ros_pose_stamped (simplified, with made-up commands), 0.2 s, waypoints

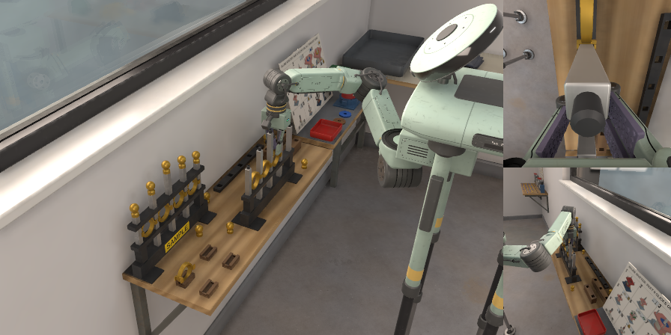R 640 2 179, 1 0 -100, 100 0 1, 11. Base. Camera -7 1386 1096, 39 -74 -55, -88 -47 0
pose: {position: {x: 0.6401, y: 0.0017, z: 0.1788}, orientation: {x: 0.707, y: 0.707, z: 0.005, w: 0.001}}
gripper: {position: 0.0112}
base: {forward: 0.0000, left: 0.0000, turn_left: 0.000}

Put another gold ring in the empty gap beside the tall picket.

pose: {position: {x: 0.6401, y: 0.0016, z: 0.1768}, orientation: {x: 0.707, y: 0.707, z: 0.004, w: 0.001}}
gripper: {position: 0.0254}
base: {forward: 0.0000, left: -0.0002, turn_left: 0.000}
